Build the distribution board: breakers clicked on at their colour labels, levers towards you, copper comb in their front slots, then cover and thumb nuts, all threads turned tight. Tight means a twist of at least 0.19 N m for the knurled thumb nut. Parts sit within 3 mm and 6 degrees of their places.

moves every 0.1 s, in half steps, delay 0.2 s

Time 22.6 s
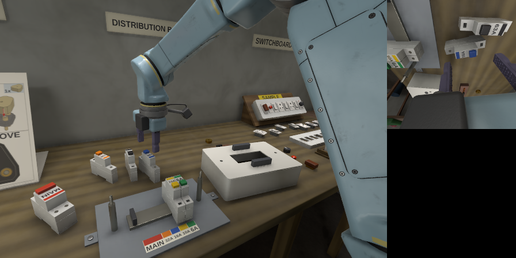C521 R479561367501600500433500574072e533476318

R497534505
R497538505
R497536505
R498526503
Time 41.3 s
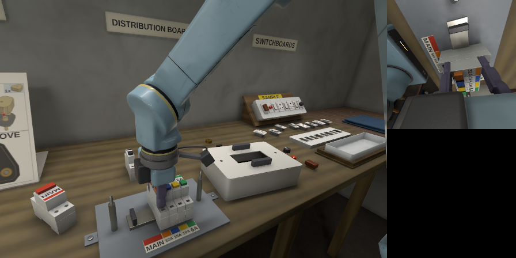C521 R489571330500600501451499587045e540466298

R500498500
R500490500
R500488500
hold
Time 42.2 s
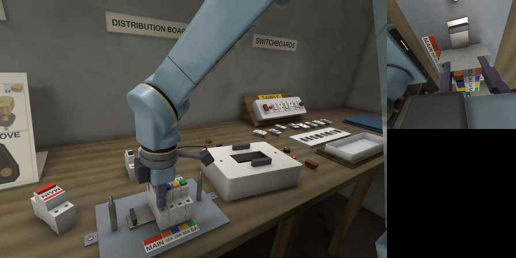C521 R489571330501600500451500587046e541466297

hold
R502498497
R502488497
R502470497
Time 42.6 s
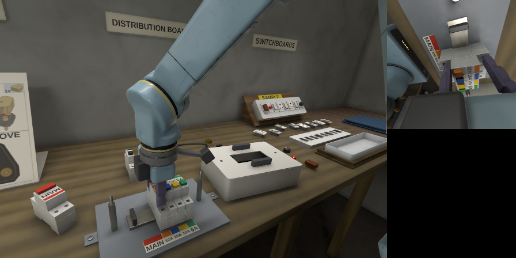C521 R489570330500600500451500587054e541466297

R500454500
R497444498500498500500
R485454497500494500518
R468474497500488500500
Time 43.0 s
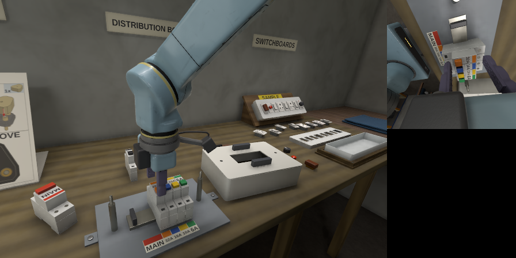C521 R489562329500600501451500587054e544464293

R445490498500482500500
R422498496500476500500
R407500492500470500500
R400502492500468500500
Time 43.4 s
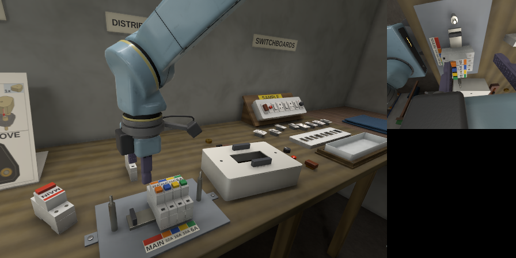C521 R480557328500600501442500582072e543464293

R395502491500466500500
R394502493500466500500
R405506496499470502500
R420516494499474502500
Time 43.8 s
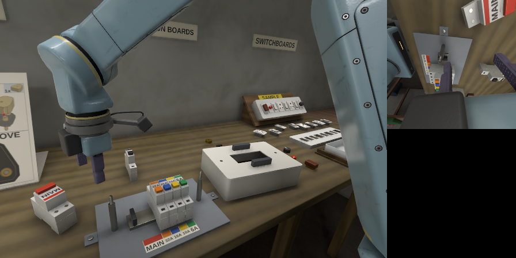C521 R458557327501600501424500565072e530470303

R444522496500482500500
R467520498500490500500
R483512500502494501500
hold
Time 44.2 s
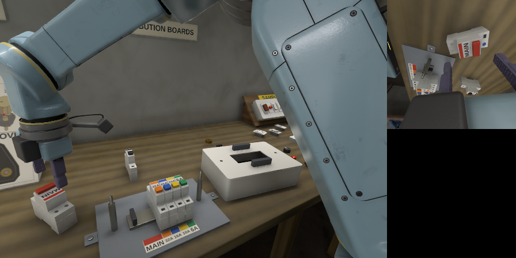C521 R442560326501600500414501551072e517478310

hold
R502500501
hold
hold
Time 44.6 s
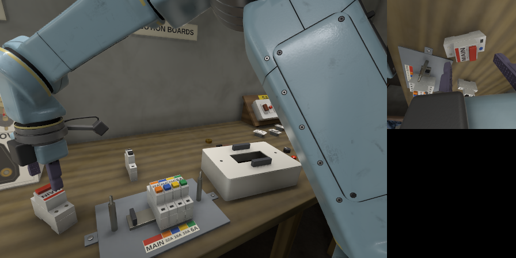C521 R441561326500600501413500549072e515479311

R500506500
R499512502
R496524502497500500500
R495532504
R495538504
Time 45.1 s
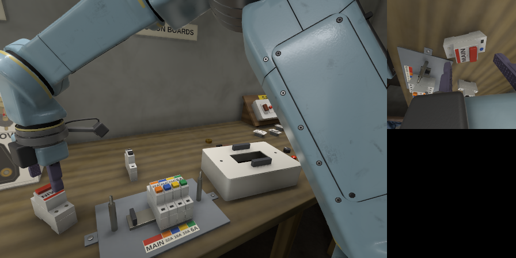C521 R441563327500600501413500549072e515480311

R496536502
R496526502
R496516502
hold
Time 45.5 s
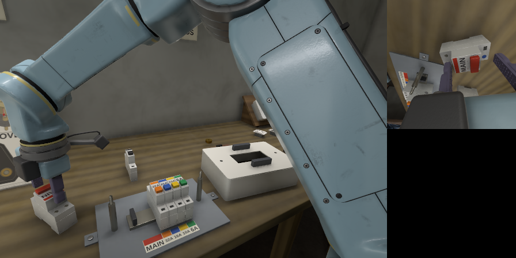C521 R440570327500600500413500549072e512483314

R500502500
R500500500500500500460
R500500500500500500460
R500500500500500500460
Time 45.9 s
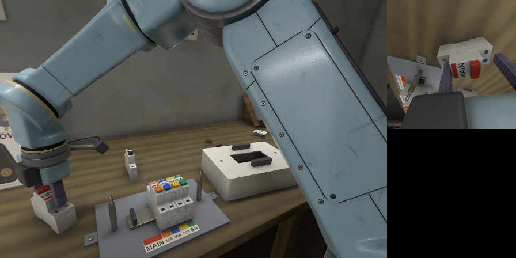C521 R440572328500600500413500549072e511484315

R500498500500500500460
R500500500500500500460
R500500500500500500490
R500500500500500500490
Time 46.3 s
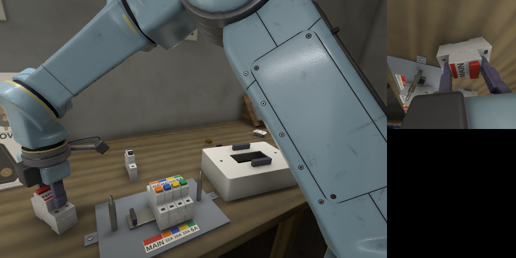C521 R440572328500600500413500549045e511484315

R500500500500500500490
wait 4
R500490500
R500476500
R501450498500504500500
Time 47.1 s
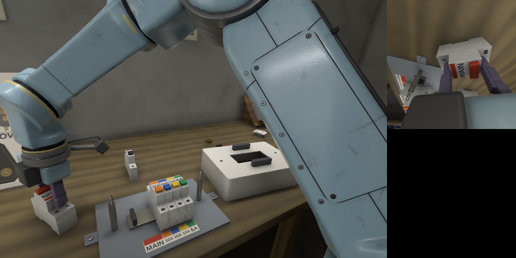C521 R440572328500600500413500549045e511484315

R502428497500510500500
R508416496500524500500
R512416494500540500500
R516432492500558500500
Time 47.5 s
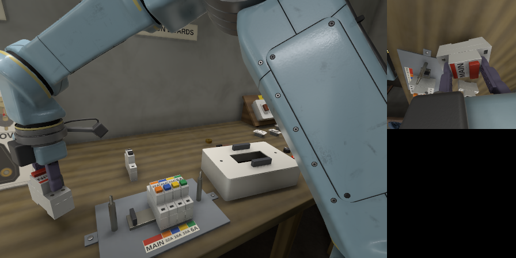C521 R440560327500600500416500554045e514480312

R520452490500572500500
R520476492500580500500
R519492494500584500500
R518500496500586497500
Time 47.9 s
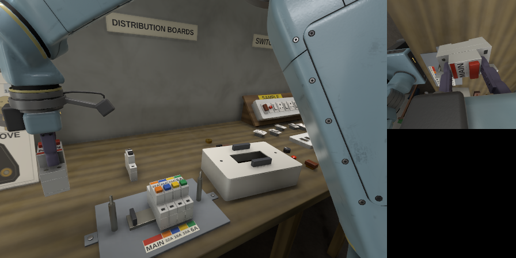C521 R444547325499600500450500586045e519475304

R518500498498586499500
R519500501500586500500
R519500504501588498500
R520500507501588498500
